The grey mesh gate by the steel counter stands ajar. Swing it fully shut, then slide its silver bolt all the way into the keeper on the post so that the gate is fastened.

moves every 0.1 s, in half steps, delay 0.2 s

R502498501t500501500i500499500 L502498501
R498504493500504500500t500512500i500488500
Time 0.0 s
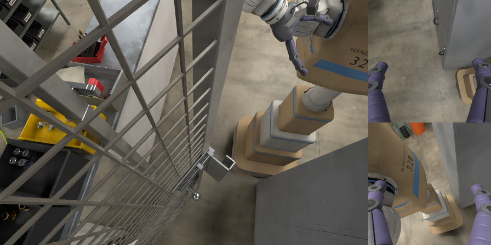C566 R583607353582552478455535418126t500426646i500574647e521608421 L774608313490578438405510528126t500575646i500426647e730540349

R490512483499508498500
R483520469499514496500t500511499i500489499
R477530455498520493500t500507499i500490499
R470540441498526493500t500506500i500489500
R466548431496530493500t500505500i500488500
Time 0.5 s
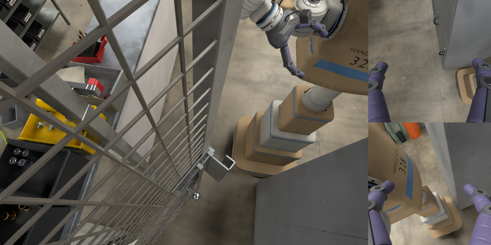C566 R579612347582549470449536422102t500440646i500559647e522607423 L774608313490578438405510528126t500575646i500426647e730540349

R466554425496534493500t500506500i500488500
R467556421497536495500t500507500i500488500
R467556419499536498500t500508500i500488500
R472556418499538498500t500508500i500488500
R474554417500540500500t500508500i500495500
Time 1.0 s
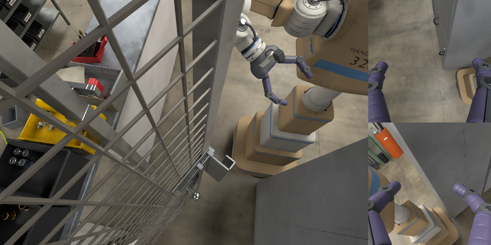C566 R570626326572544447431539438075t500450646i500541647e522607422 L774608313490578438405510528126t500575646i500426647e730540349

R477552415501540502500t500508500i500495500 L503500503
R480550418503540505500t500508500
R482546419502540507500t500501500
R484542426504540507500t500508499i500486497
R485538430506540510500t500505500i500499500
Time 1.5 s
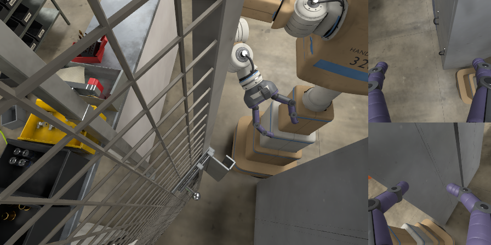C566 R563641303550546427414538466056t500461646i500533647e516608410 L774608313490578438405510528126t500575646i500426647e730540349

R488532437505538512500i500502500
R487530441507538512500
R486528445507538512500
R485524446507538514500
R482522450507536514500e506506396
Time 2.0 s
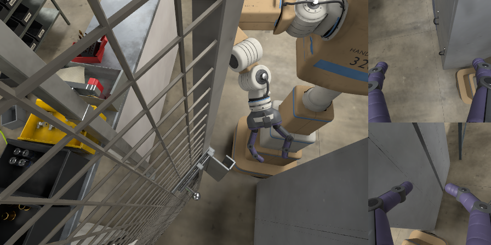C566 R557651286520554418405531498050t500466646i500532646e513612389 L774608313490578438405510528126t500575646i500426647e730540349

R477520453507534514500
R474518456507532514500
R475516462507530512500
R475512469505526512500
R478508474504522509500
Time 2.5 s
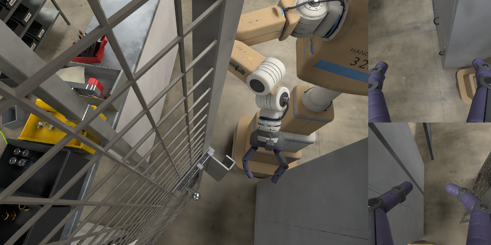C566 R550658274490560421406520527050t500466646i500533646e516613365 L774608313490578438405510528126t500575646i500426647e730540349

R480506480504516507500
R485504486502512507500
R491502494501508504500
hold
R499496502
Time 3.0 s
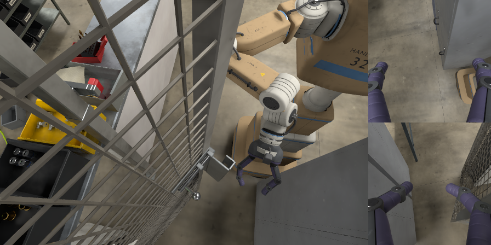C566 R545660268476562425409513540050t500466646i500533646e520613355 L774608313490578438405510528126t500575646i500426647e730540349

hold
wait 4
R503496505
hold
R501496502
hold
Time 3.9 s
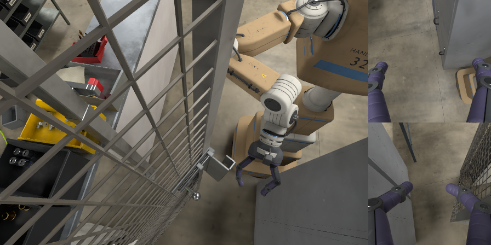C566 R545660268475562425409513540050t500466646i500533646e520613355 L774608313490578438405510528126t500575646i500426647e730540349

R499496504
R493496511500502500500
R485496519
R476496527498504499500
R471498532498506499500
R463498538501508498500
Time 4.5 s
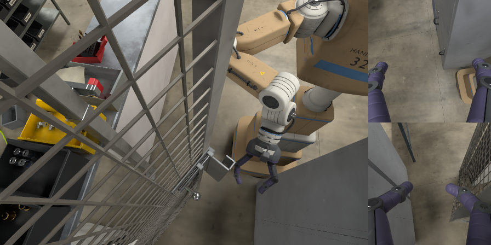C566 R542660271474561425410513542049t500466646i500531646e519613358 L774608313490578438405510528126t500575646i500426647e730540349

R460498541501510498500
R455498546500510500500i500502501
R450498549500512500500
R443496553500514500500
R435498558500518500500i500502500
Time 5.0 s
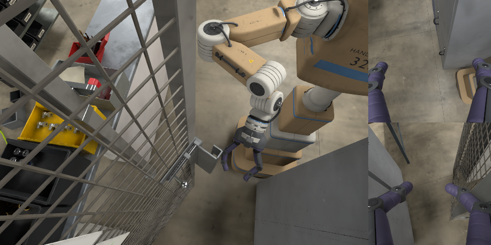C566 R530660282468561428414514550050t500466646i500533647e515613370 L774608313490578438405510528126t500575646i500426647e730540349

R429498560502520501500
R425498557502520501500
R421498556504520501500
R419498555504522501500
R420498552502522501500
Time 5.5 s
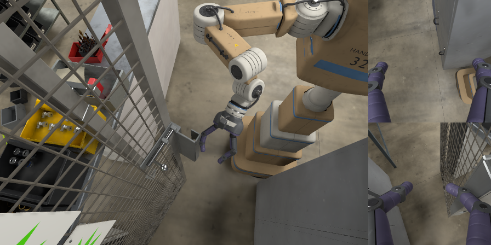C566 R511660297456562436424512564050t500466646i500533647e513612387 L774608313490578438405510528126t500575646i500426647e730540349

R418498551502522501500i500500499
R417498551501522502500
R417496549501520502500i500501500
R418496545501520502500
R419496541501520502500
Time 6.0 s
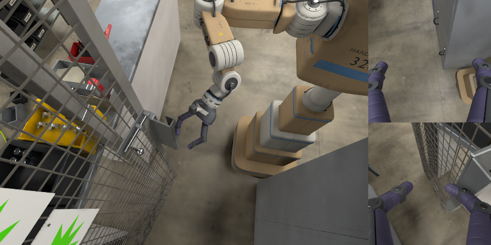C566 R488660310444563447438511578049t500466646i500532646e514610400 L774608313490578438405510528126t500575646i500426647e730540349

R422496537499520502500
R425496534499518502500
R430496531499516502500e501506511
R435496528499514502500
R440496526499514502500
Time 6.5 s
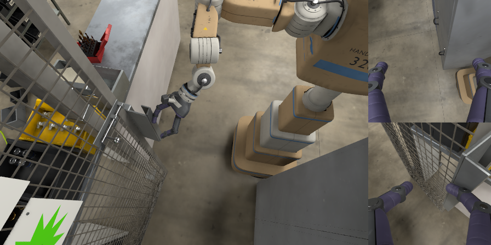C566 R467661319435563457452510587050t500466646i500533647e515610404 L774608313490578438405510528126t500575646i500426647e730540349

R444498525499512502500
R447496521499512502500
R454496519498510501500i500501500
R459494514498510501500
R463494513499508502500
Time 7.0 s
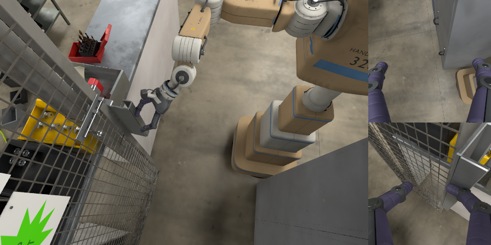C566 R451661325430562464462510592050t500466646i500533647e514610403 L773608313490578438405510528126t500575646i500426647e730540349

R466494512499508502500
R470496511499506502500
R477496510499506502500
R481496508
R482496506498504501500
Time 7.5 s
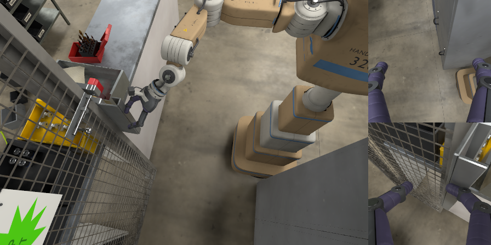C566 R442661327428562469468510594048t500466646i500531646e514611400 L774608313490578438405510528126t500575646i500426647e730540349

R480496505i500506502
Ri500508503
Ri500511503
Ri500513503
Ri500515504
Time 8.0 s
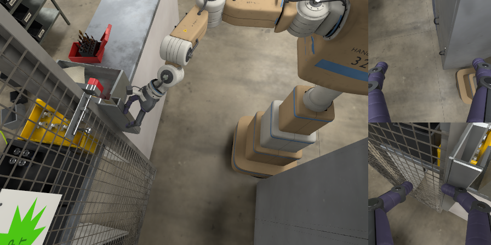C566 R441660328427562470470511595042t500466646i500525644e514611399 L775608313490578438405510528126t500575646i500426647e730540349

R485496502i500516504
R493484496499498504500i500518504
R497468489497500505500i500519503
R501448480494500507500i500518503
R502432469494500509500i500517502
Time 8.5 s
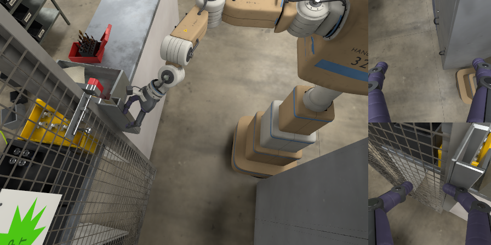C566 R442658326426560470470512595047t500466646i500530647e514611399 L774608313490578438405510528126t500575646i500426647e730540349

R498420460493502511500
R491410454491504510500i500508500
R487416453489502510500i500499499
R484426457492502508500i500490498
R480442464494502509500i500489498
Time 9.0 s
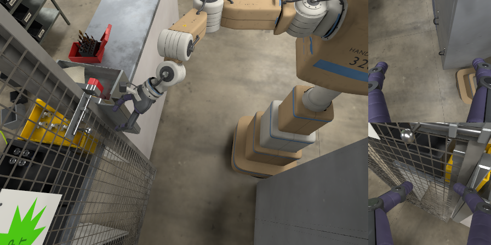C566 R439638315422553467472517594062t500466646i500545648e513610390 L773608313490578438405510528126t500575646i500426647e730540349

R477454469494502507500i500491499
R478470480495502505500
R485480488497502505500
R493488496
R500492500
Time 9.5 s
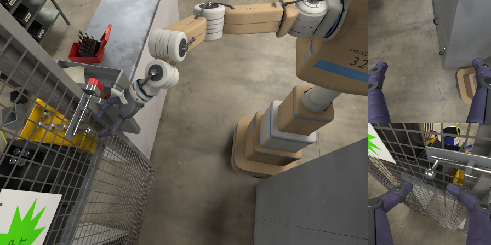C566 R433628308419548466472520594051t500466646i500533647e513608381 L774608313490578438405510528126t500575646i500426647e730540349

hold
hold
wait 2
R506496502
hold
hold
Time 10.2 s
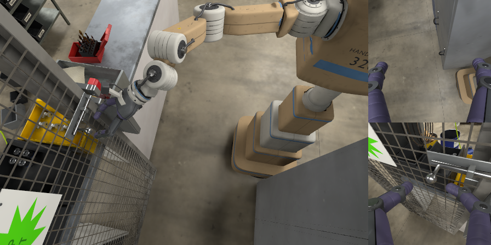C566 R433628307418547466472520594050t500466646i500533647e513608381 L774608313490578438405510528126t500575646i500426647e730540349

R501496502t500501500i500499500
R492502500t500505500i500495500
R483508495
R475510493t500505500i500495500
R475508493t500505500i500494500
R481506495t500505500i500495500
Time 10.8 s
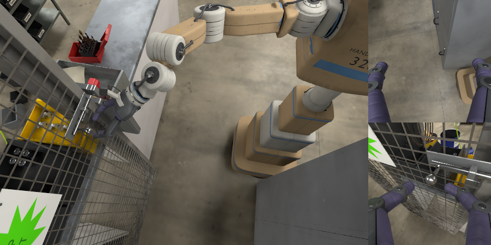C566 R430630306418547466472519594042t500470646i500529647e513609378 L774608313490578438405510528126t500575646i500426647e730540349

R488504499t500505500i500495500
R492502500t500505500i500494500
R494500500t500505500i500494500
Rt500505500i500494500
Rt500505500i500494500
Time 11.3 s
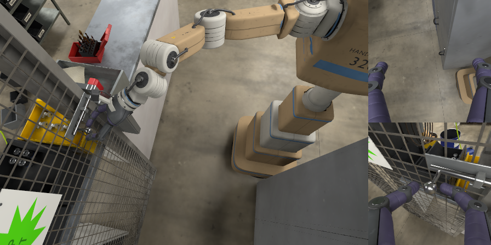C566 R425632305418547466472520594027t500478646i500522647e514609374 L774608313490578438405510528126t500575646i500426647e730540349

Rt500505500i500494500
Rt500505500i500499500
Rt500503499i500493498
Rt500508496i500485493
Rt500514493i500476489
hold
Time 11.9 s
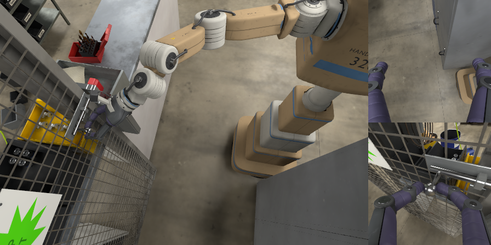C566 R424632305418547466472519594017t500483646i500517647e514609374 L774608313490578438405510528126t500575646i500426647e730540349

Rt500515494
hold
hold
R505494505t500514494
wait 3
R504494509
R505494514
R504494516
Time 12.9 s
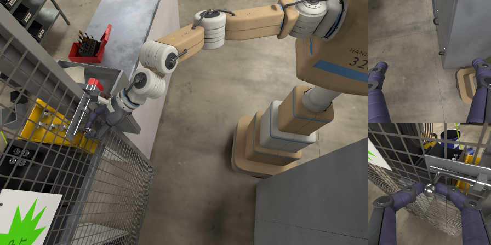C566 R424632305418547466472519594015t500484645i500516646e514609375 L774608313490578438405510528126t500575646i500426647e730540349

R502494515
R504494516
R504494518
R504494516
R504494516498500499500
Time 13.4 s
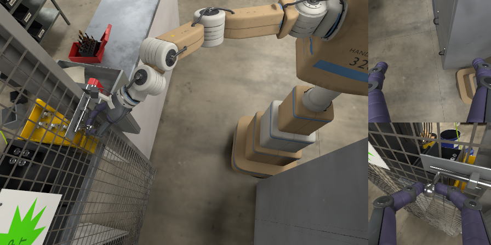C566 R425632308418547466472519594015t500484645i500515646e513609378 L774608313490578438405510528126t500575646i500426647e730540349

R504494518
R504494518
R504494516
R504494516
R504494518
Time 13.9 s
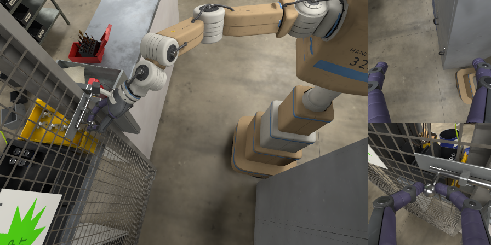C566 R425632311419547466472520594015t500484645i500515646e513609382 L774608313490578438405510528126t500575646i500426647e730540349

R504494518
R504494516
R504494516
R504494518
R505494520
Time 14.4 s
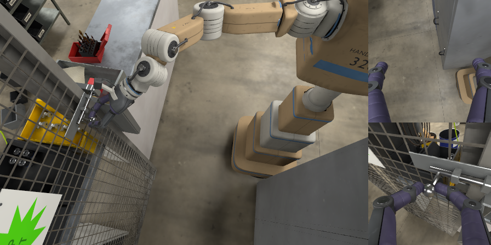C566 R426632314419547466472520594015t500483646i500515646e513609385 L774608313490578438405510528126t500575646i500426647e730540349

R507494522t500517493i500481491
R503494503i500483492
hold
hold
hold
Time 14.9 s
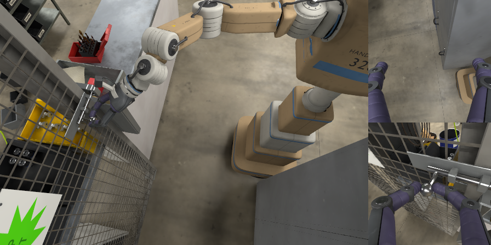C566 R426632314419547466472520594015t500481646i500513646e513609386 L774608313490578438405510528126t500575646i500426647e730540349

R503496505
hold
R503496503
hold
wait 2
R503494505500498500500t500512496i500489496
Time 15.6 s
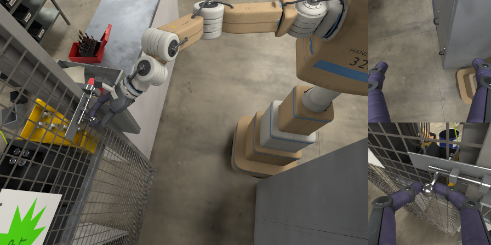C566 R426632314419547466472520594015t500481646i500513646e513609385 L774608313490578438405510528126t500575646i500426647e730540349

Rt500503499i500497499
R504494507500498500500t500498500i500501500
R504494507501498498500t500496500i500503500
R511492507t500494499i500509500
R519488507500498500500t500482499i500521501
R528482511t500476498i500524500
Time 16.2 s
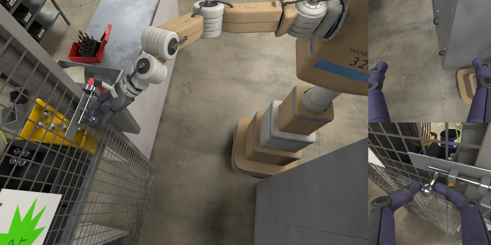C566 R426632315420548465471520594022t500477647i500515646e513609386 L774608313490578438405510528126t500575646i500426647e730540349

R535480515500496500500t500485499i500519500
R545478518501496498500t500496500
R555476520501496498500
R562476524501496498500
R562478524
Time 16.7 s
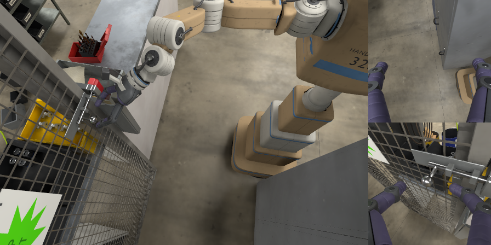C566 R434628318421548463468520593066t500457646i500540646e513609394 L774608313490578438405510528126t500575646i500426647e730540349

R557480521502498499500
R547484517502496499500
R538488514
R529492510
R517494506501500498500
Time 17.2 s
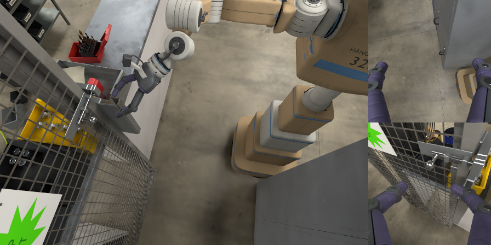C566 R448623323422548460466519592066t500458646i500541646e514608400 L774608313490578438405510528126t500575646i500426647e730540349

hold
hold
hold
hold
R504496501
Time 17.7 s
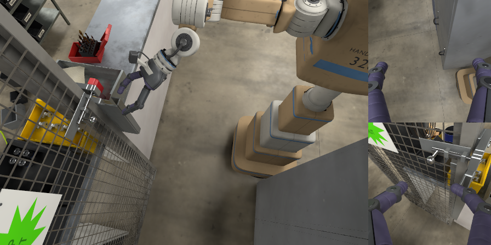C566 R451623324422549461466519592066t500458646i500541646e514608400 L774608313490578438405510528126t500575646i500426647e730540349

hold
R502496501
hold
R504496501
hold
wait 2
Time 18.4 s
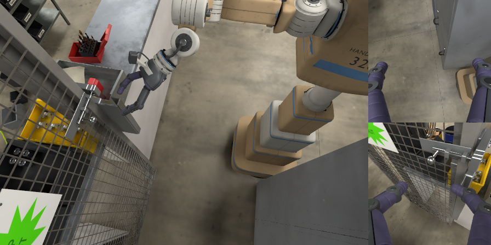C566 R451623324422549461466519592066t500458646i500541646e514608400 L774608313490578438405510528126t500575646i500426647e730540349

hold
hold
hold
hold
hold
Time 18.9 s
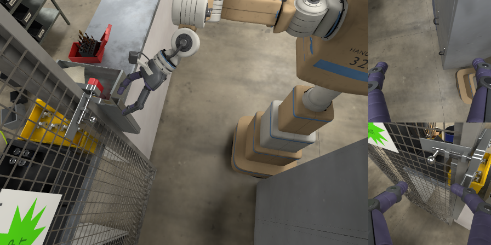C566 R451623324422549461466519592066t500458646i500541646e514608400 L774608313490578438405510528126t500575646i500426647e730540349

done
